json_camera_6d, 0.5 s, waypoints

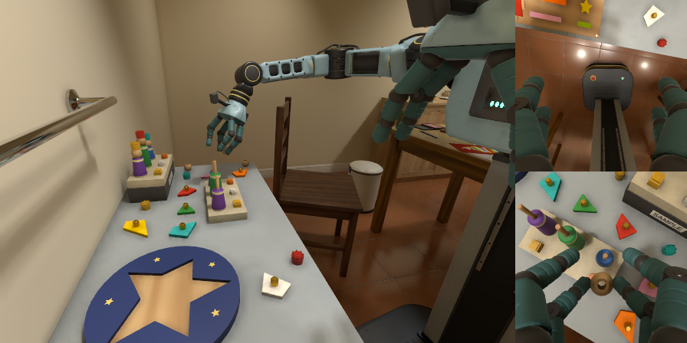R -109 -75 742, -37 93 2, -69 -29 67, 43, tips 19 -29 131, 19 30 131, -19 20 133, -19 -19 133. L 188 -25 248, -2 92 39, -39 -37 84, 112, tips 19 66 131, 19 -66 131, -19 -66 131, -19 66 131. Base. Camera 368, 2 -92 -39
{"right": {"position": [-0.109, -0.075, 0.742], "rotation": [-0.625, -0.234, -0.744, -0.685, -0.291, 0.667], "gripper": 0.043, "thumb": [0.019, -0.029, 0.131], "index": [0.019, 0.030, 0.131], "middle": [-0.019, 0.020, 0.133], "ring": [-0.019, -0.019, 0.133]}, "left": {"position": [0.188, -0.025, 0.248], "rotation": [-0.920, 0.140, -0.367, -0.392, -0.365, 0.844], "gripper": 0.112, "thumb": [0.019, 0.066, 0.131], "index": [0.019, -0.066, 0.131], "middle": [-0.019, -0.066, 0.131], "ring": [-0.019, 0.066, 0.131]}, "base": [0.000, 0.000, 0.000]}

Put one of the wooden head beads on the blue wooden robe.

{"right": {"position": [-0.140, -0.061, 0.727], "rotation": [-0.624, -0.238, -0.744, -0.683, -0.295, 0.668], "gripper": 0.042, "thumb": [0.019, -0.029, 0.131], "index": [0.019, 0.029, 0.131], "middle": [-0.019, 0.017, 0.133], "ring": [-0.019, -0.014, 0.132]}, "left": {"position": [0.188, -0.025, 0.248], "rotation": [-0.920, 0.141, -0.367, -0.393, -0.365, 0.844], "gripper": 0.112, "thumb": [0.019, 0.066, 0.131], "index": [0.019, -0.066, 0.131], "middle": [-0.019, -0.066, 0.131], "ring": [-0.019, 0.066, 0.131]}, "base": [0.000, 0.000, 0.000]}
